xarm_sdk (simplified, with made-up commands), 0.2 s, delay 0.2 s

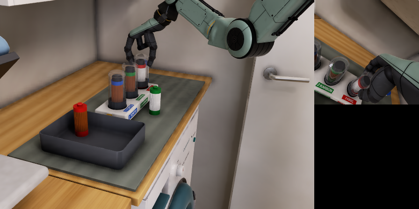R 742 -128 149, -1 0 -100, 96 29 0, 50, tips 19 20 149, 30 89 150, 8 89 149, -14 51 68. Camera -35 692 474, 59 -70 -41, -75 -66 4
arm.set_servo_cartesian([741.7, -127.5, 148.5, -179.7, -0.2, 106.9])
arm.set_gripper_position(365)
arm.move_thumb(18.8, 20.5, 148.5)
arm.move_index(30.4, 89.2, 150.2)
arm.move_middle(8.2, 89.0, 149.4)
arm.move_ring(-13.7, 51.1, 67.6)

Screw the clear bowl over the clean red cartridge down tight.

arm.set_servo_cartesian([742.8, -125.7, 148.4, -179.9, 0.0, 75.4])
arm.set_gripper_position(254)
arm.move_thumb(21.9, 29.0, 147.5)
arm.move_index(29.9, 85.0, 149.8)
arm.move_middle(8.2, 87.3, 148.7)
arm.move_ring(-13.7, 50.8, 67.9)
